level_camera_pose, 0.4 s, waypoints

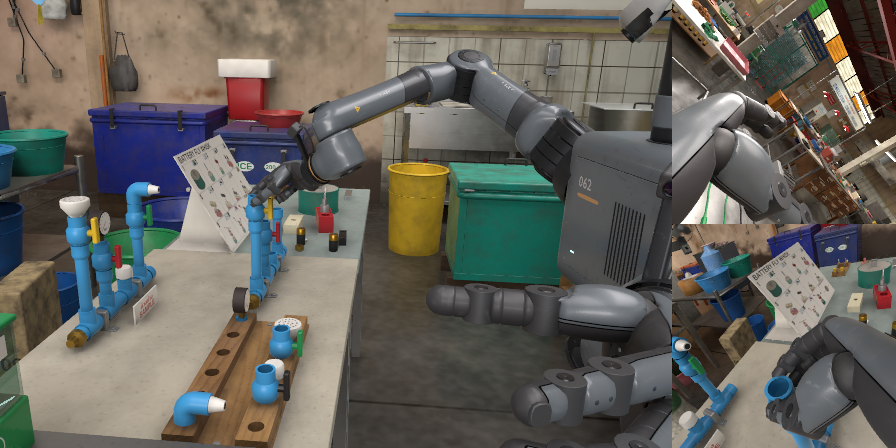R -153 288 1138, -78 62 -5, -6 1 100, 23, tips 16 28 123, 25 65 125, 6 68 125, -14 43 57. L 73 135 244, -99 -7 -11, -11 -1 99, 96, tips 17 13 122, 29 -106 123, 6 -107 125, -18 -107 121. Base. Camera 479, 1 29 96, 100 -2 0
R462572534422562495494501600023t500500500i500500500m500500500r500500500 L518534311401493489489499599096t500500500i500500500m500500500r500500500 B500500500

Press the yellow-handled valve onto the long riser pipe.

R462571534421561494494501600025t500499500i500501500m500502500 L519534311401493489489499599096
